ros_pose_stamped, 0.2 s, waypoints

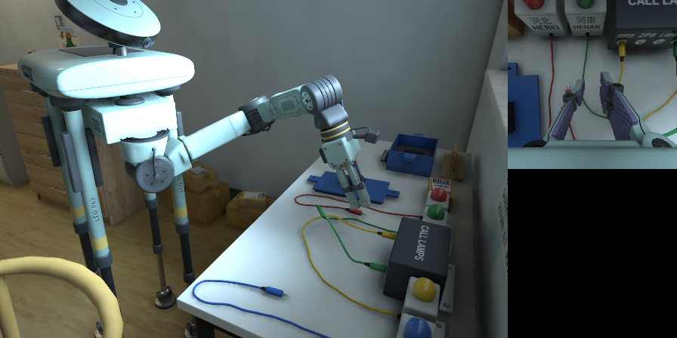R 724 279 82, 42 16 -89, 34 -94 0, 26. Base. Camera 1113 -359 466, -70 59 -40, 64 77 -1
pose: {position: {x: 0.7242, y: 0.2787, z: 0.0823}, orientation: {x: -0.959, y: -0.168, z: -0.226, w: 0.042}}
gripper: {position: 0.0260}
base: {forward: 0.0000, left: 0.0000, turn_left: 0.000}

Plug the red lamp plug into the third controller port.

pose: {position: {x: 0.6895, y: 0.3006, z: 0.0773}, orientation: {x: -0.943, y: -0.157, z: -0.289, w: 0.049}}
base: {forward: 0.0002, left: 0.0000, turn_left: 0.000}
